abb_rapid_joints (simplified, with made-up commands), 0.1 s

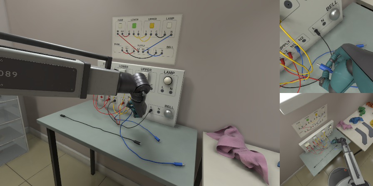R joints 14 81 70 34 -65 32, 663 0 911, -2 82 -57, 71 -39 -58, 0, tips 17 36 104, 19 59 104, 7 33 73, -8 29 66, -17 31 59. Torso joints 667. Base. Camera 239 -446 1191, 70 65 -29, 70 -71 8
MoveAbsJ [13.6,81.2,70.1,33.9,-65.1,32.5], v10, fine, tool0;
g_MoveTo 0.0;
Set_thumb [17.3,36.0,103.8];
Set_index [18.7,59.1,104.2];
Set_middle [6.8,32.6,73.0];
Set_ring [-8.2,28.9,66.1];
Set_little [-17.0,30.8,58.6];
Set_torso [666.8];
Set_base [0.0,0.0,0.0];

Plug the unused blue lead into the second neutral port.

MoveAbsJ [12.2,81.0,85.6,30.7,-62.6,43.6], v800, fine, tool0;
Set_thumb [17.8,41.5,101.3];
Set_index [19.7,52.6,100.3];
Set_middle [6.8,32.6,71.5];
Set_ring [-8.2,28.9,63.6];
Set_little [-16.0,30.8,58.6];
